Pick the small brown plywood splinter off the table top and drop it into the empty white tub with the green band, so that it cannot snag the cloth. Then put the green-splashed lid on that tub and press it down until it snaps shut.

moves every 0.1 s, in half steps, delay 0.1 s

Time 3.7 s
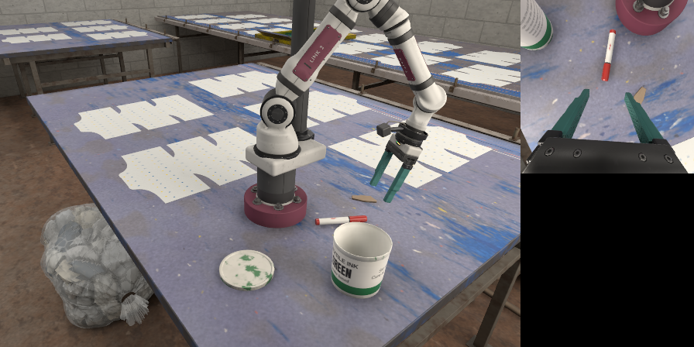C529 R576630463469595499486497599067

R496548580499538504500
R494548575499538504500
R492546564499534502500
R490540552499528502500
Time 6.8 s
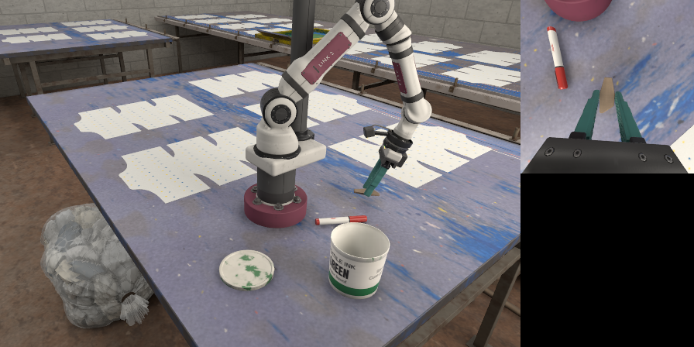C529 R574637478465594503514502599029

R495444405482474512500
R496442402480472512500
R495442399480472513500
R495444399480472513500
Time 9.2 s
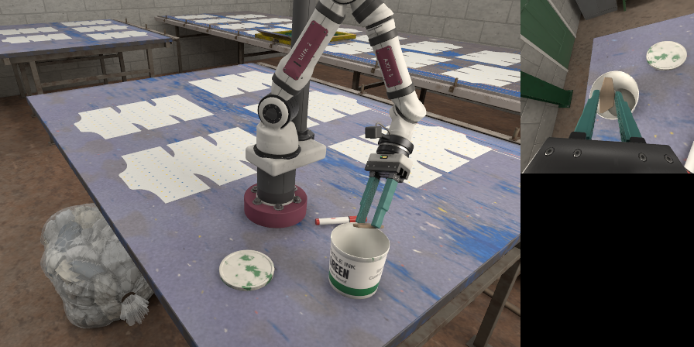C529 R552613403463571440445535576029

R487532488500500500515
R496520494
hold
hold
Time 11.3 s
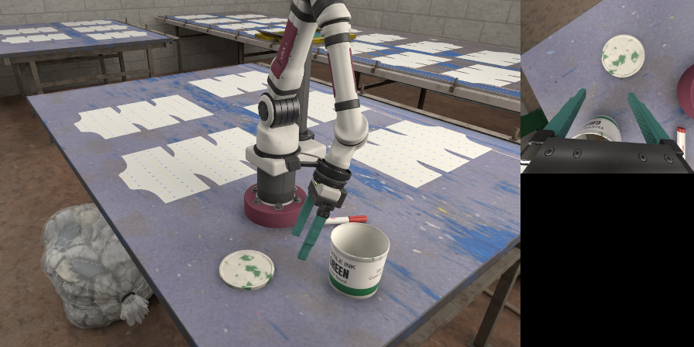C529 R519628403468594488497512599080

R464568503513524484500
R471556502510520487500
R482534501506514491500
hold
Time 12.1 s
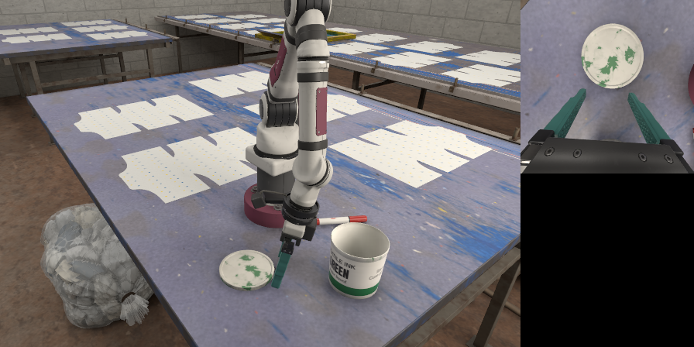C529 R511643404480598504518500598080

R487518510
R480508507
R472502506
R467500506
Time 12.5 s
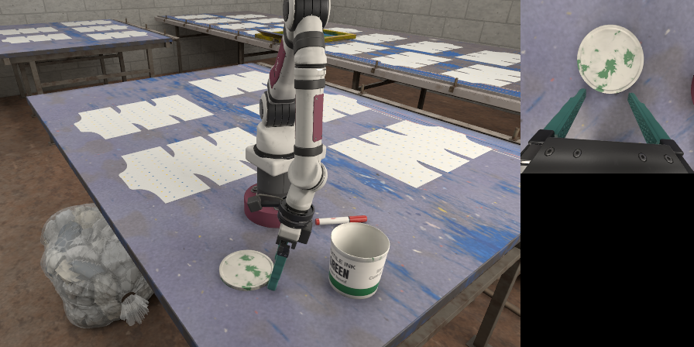C529 R508646405480598504518500598080

R460500508
R453500509
R444500510
R435500513
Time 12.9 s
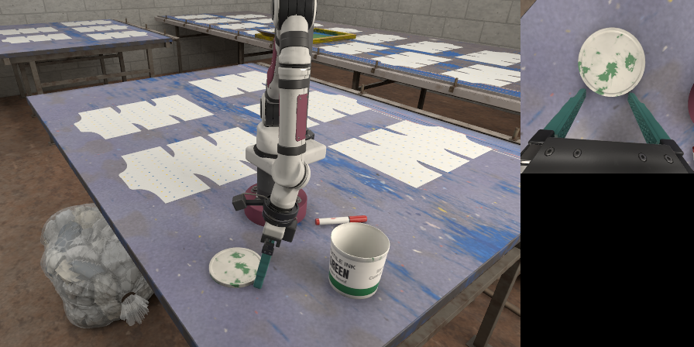C529 R499646407480598504518500598080

R426498513
R421498514
R419498513
R419498513
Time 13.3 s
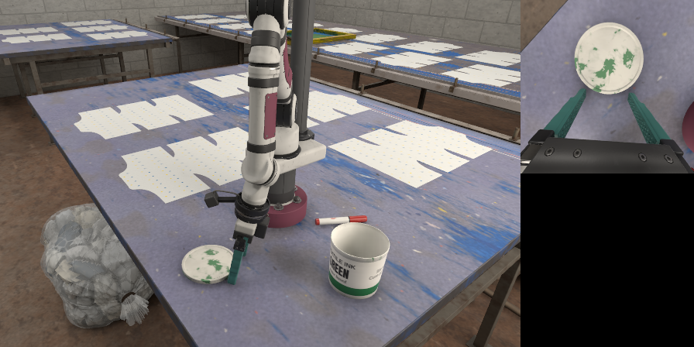C529 R486647410481598504518500598080

R419496513
R419496513
R422498512
R428498512
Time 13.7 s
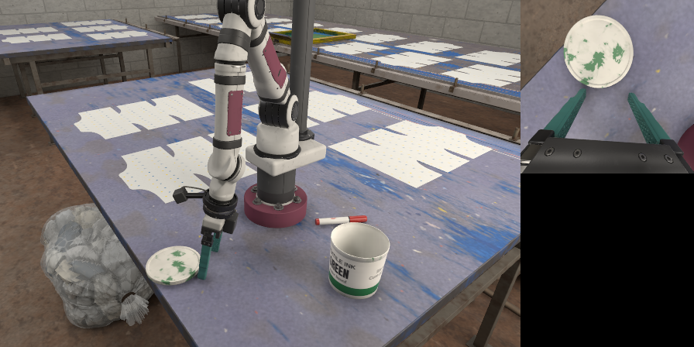C529 R468647413481598503518500598080

R438498510
R447498509
R455496506
R461498506
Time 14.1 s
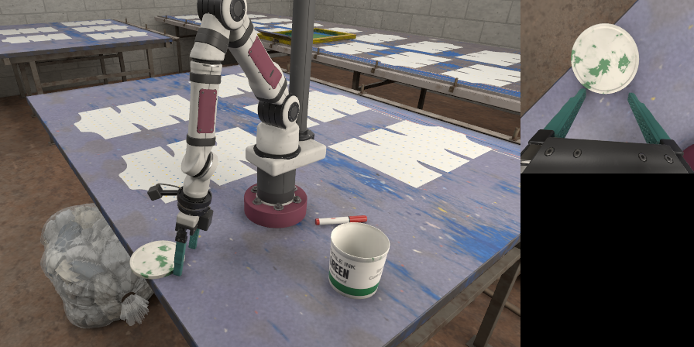C529 R456647415480598503518500598080

R466498504
R473498504
R477498504
R481498503
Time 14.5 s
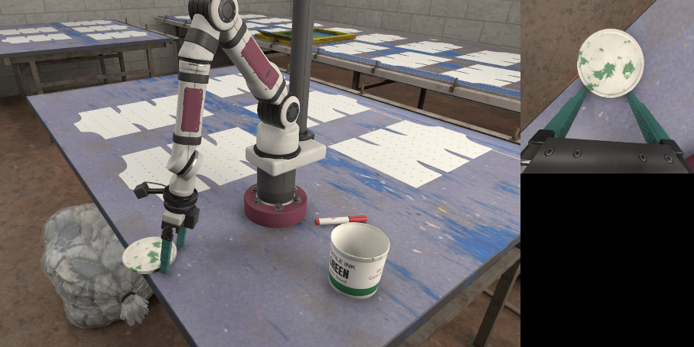C529 R451646416480598504518500598080

R488500502
hold
hold
hold
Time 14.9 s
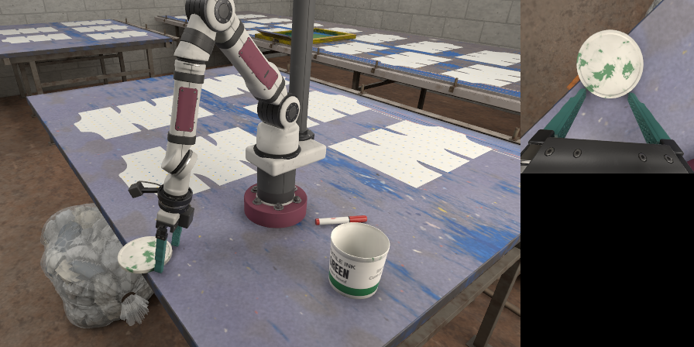C529 R448646417480598504518500598080

R502478494504500501500
R504458489509498504500
R492452482520496504500
R477460476529492503488
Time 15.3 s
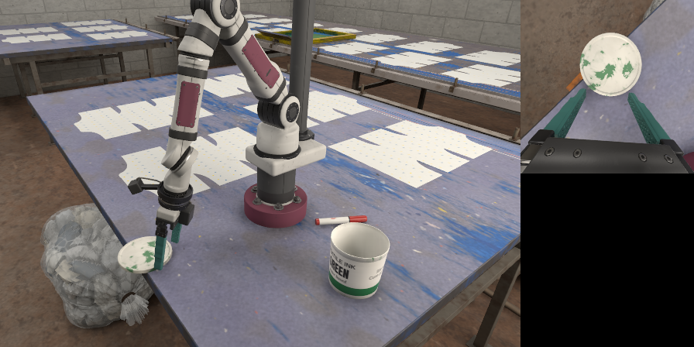C529 R449641415478597508517496598080

R470470473533492498500
R468480472536492497471
R469490475537494493500
R471498476538494491480
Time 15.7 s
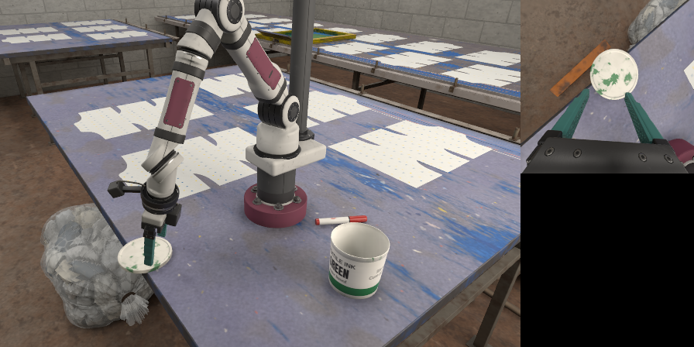C529 R443636411478594526513476596060

R475504477536494491500
R477508478534494490500
R480510479534494490500
R482512480535494488500
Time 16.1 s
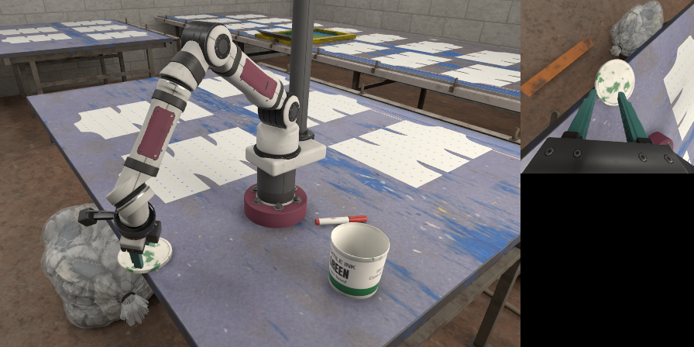C529 R437636405483584552505448585040

R484514481535494488500
R487516484535494488500
R491518486535494488500
R497520486532494489500
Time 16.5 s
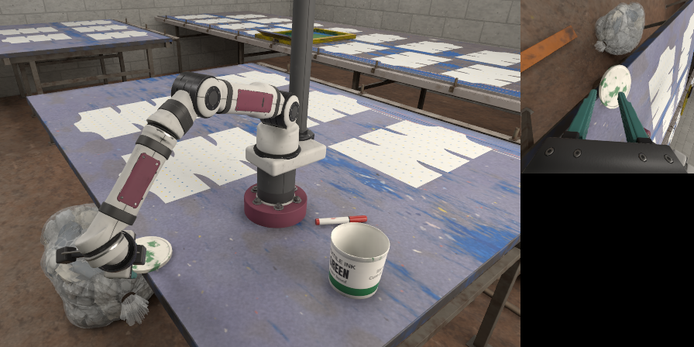C529 R435638402487572568497431572040

R499516491520496493500
hold
hold
hold
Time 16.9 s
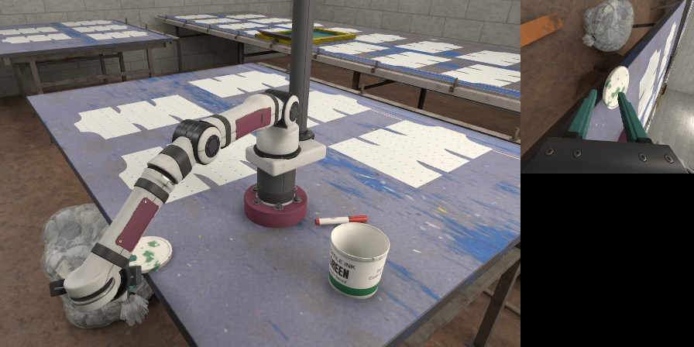C529 R434641400490561578491421561040

R500510515
R502520529
R502522533
R500520526
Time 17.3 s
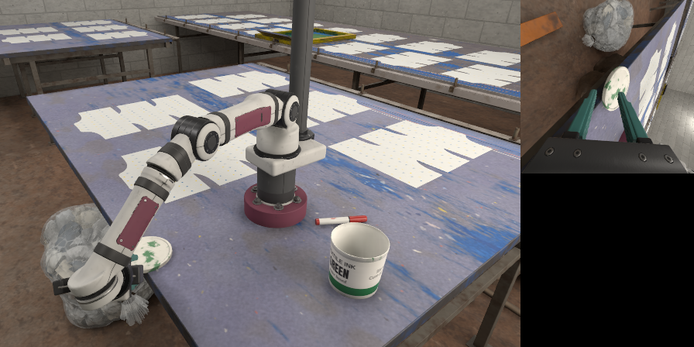C529 R435644404489561578492421561040

R498516521
R498512516
hold
hold
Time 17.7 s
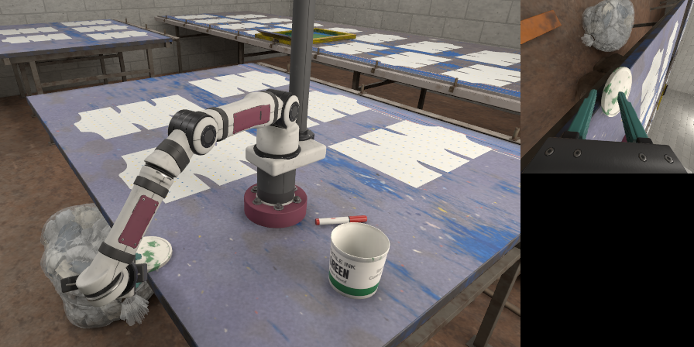C529 R434647407489561578492421561040

R500500500
R500500500500500500460
hold
hold
hold
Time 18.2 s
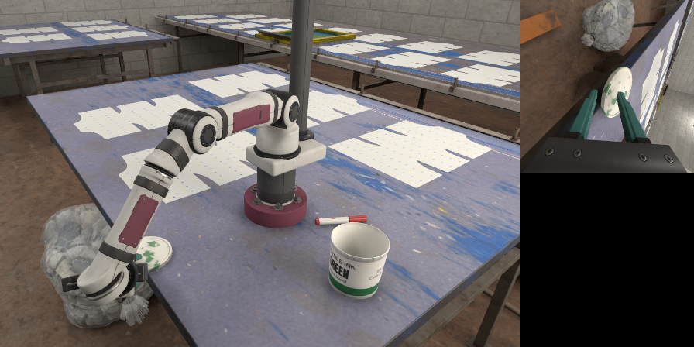C529 R434647408489561578492421561023

hold
hold
hold
hold
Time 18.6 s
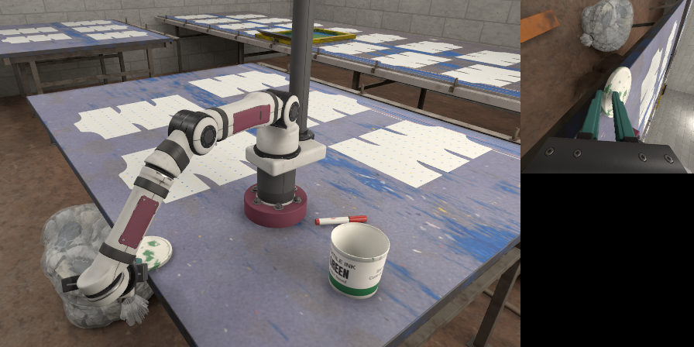C529 R434647408489560579492420560017

R499488502
R499470504
R497458507
R497454512
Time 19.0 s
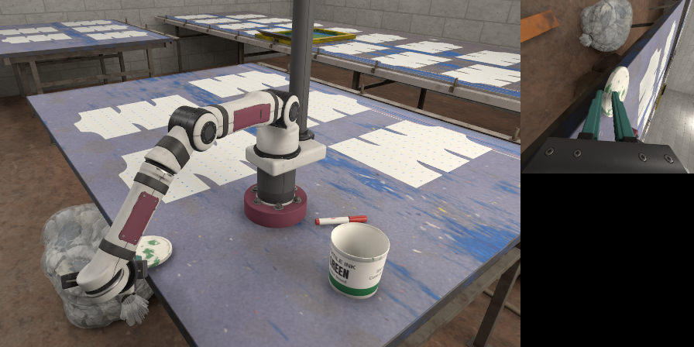C529 R434644408489561579492420560015

R497450518
R502450522498502499500
R522452522501508498500
R547456517504516495500
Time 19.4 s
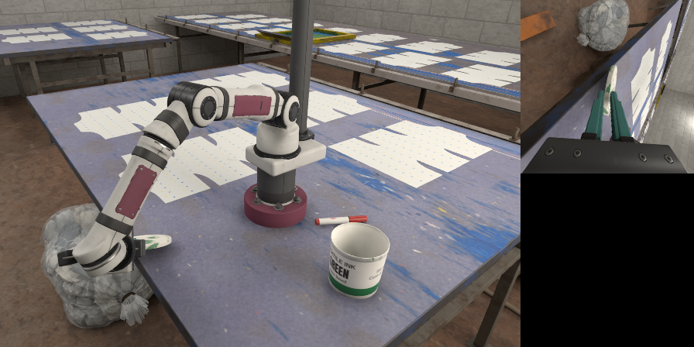C529 R434632412490561578492421561010

R582460511507526494500
R604462503509532493500
R618462500512536492500
R623462495515540489500
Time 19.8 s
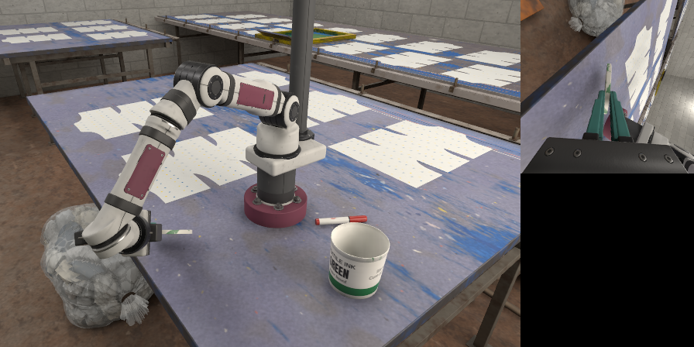C529 R451624413505558582500418558008

R623460493515540489500
R622460491515540489500
R621458488517540490500
R620458485518540488500
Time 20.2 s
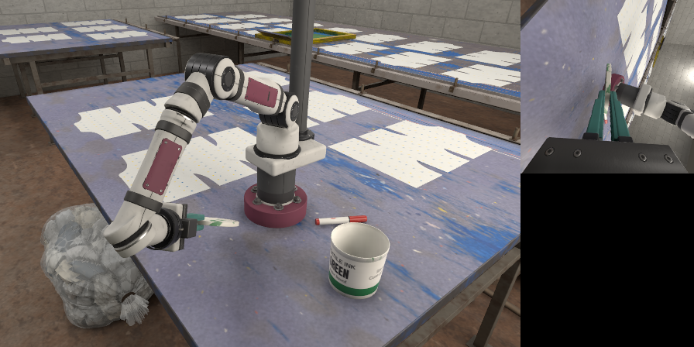C529 R476617412530549582508413548008

R619460483518540488500
R615462481518538488500
R615462477518538488500
R614466474518538488500
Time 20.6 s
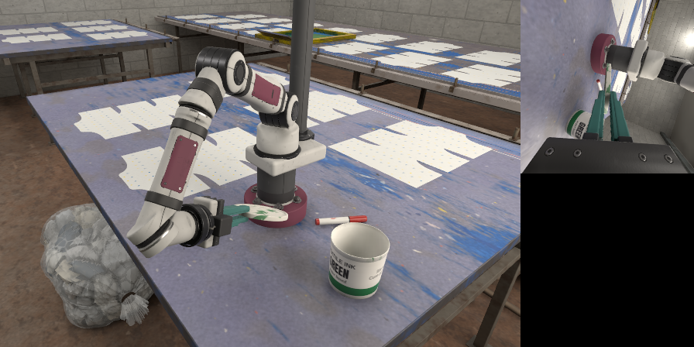C529 R499609409553536577513407535008

R611476469517538490500
R609488464519538490500
R604502460518538492500
R595514461515536495500
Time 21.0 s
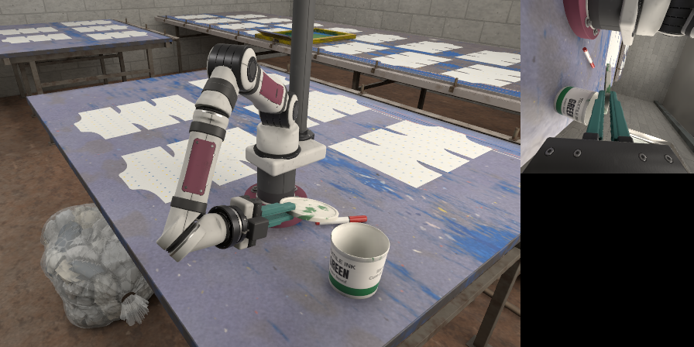C529 R521605403573523565513403519008

R579520463512530498500
R559520470508524501500
R533514481
R514506493502508501500
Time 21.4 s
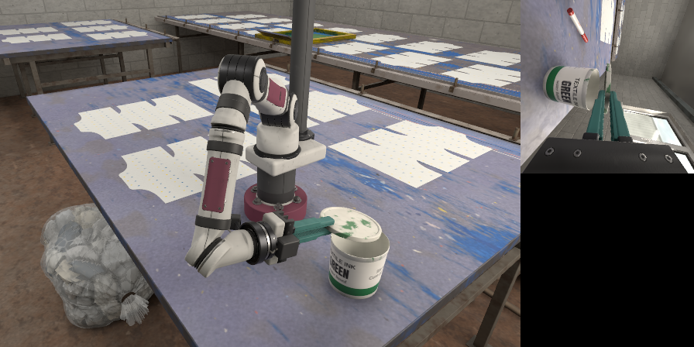C529 R535608397583517553514402510008

hold
hold
R501516498503500493500
R501530498508500486500
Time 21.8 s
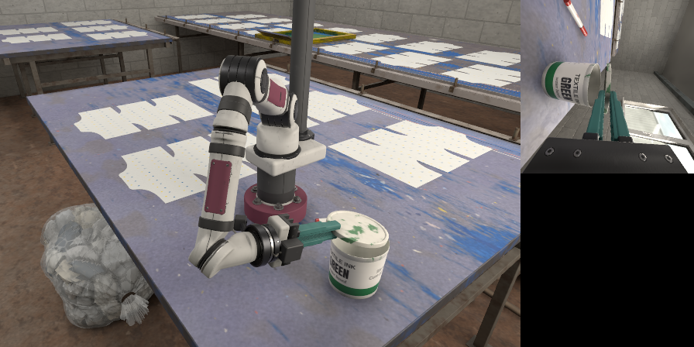C529 R537609396585517550515401508008

R501536498510500485500
R501530498506500490500
R501524498502500494500
R500516500
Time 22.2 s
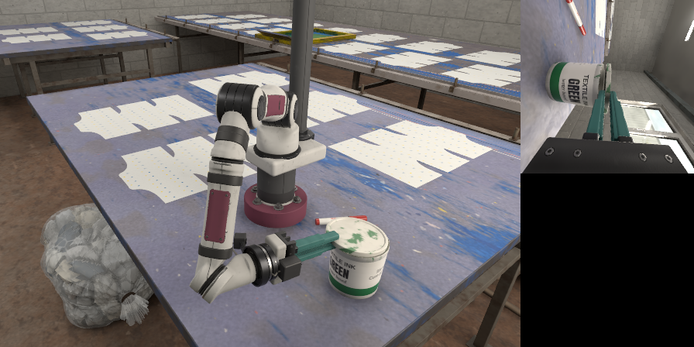C529 R537616395585506552505400503008

R500508500
R500504500499500502528
hold
hold
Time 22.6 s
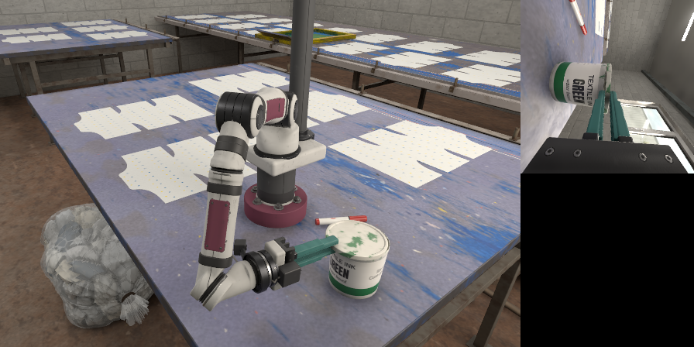C529 R537618395586505552504400503018

hold
R498500499
R490500494
R481500488
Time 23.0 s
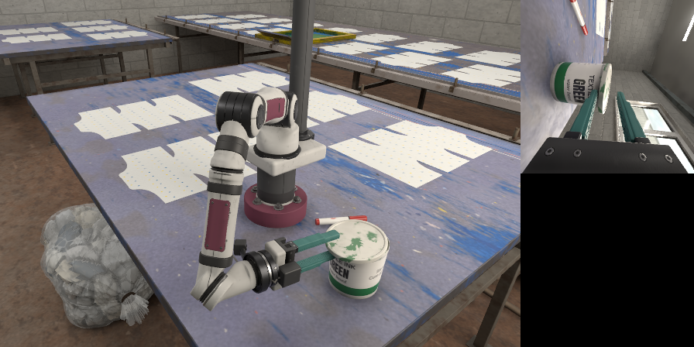C529 R537618395586505552505400503036

R479498487
R484496487
R494486489
R502480490
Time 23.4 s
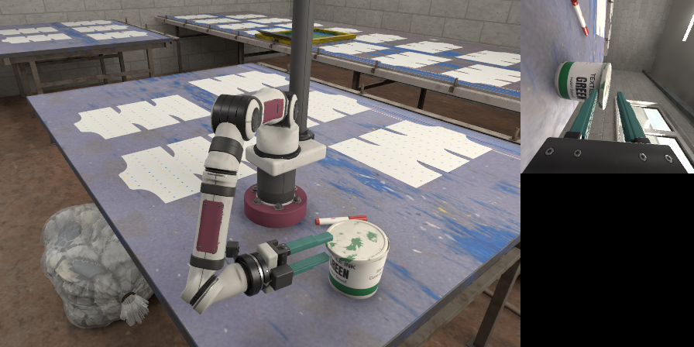C529 R533617392586506552505400503036

R510482496
R514490503
R514496508
R512498507
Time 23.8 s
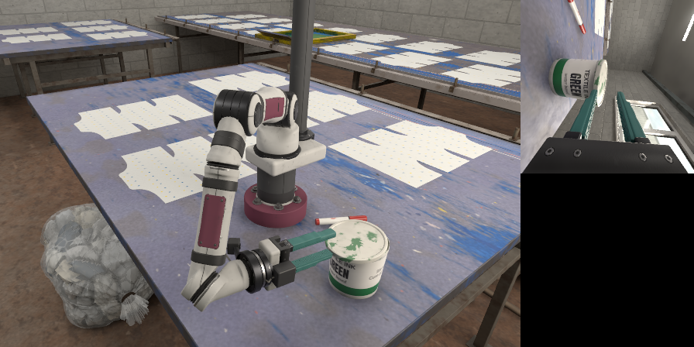C529 R535614392586506551505400503036

R512498507
R510498506
R509498506
R507498505
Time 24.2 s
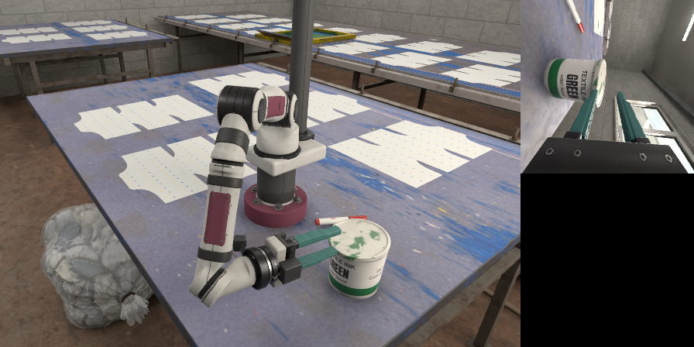C529 R537614393586505551505400503036

R500498500
R493498495
R493500495
hold
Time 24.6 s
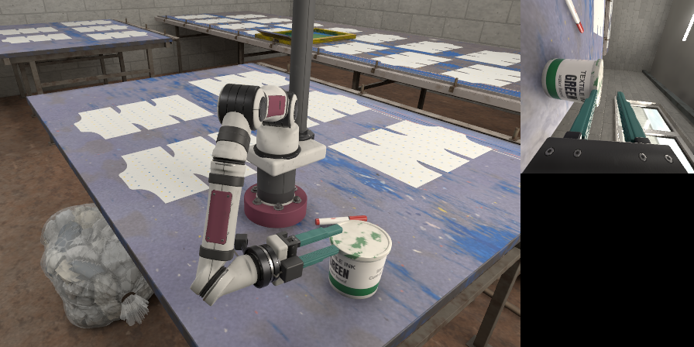C529 R537613393586506551505400503036

hold
hold
R500482500494500510464
R503468503487500523500
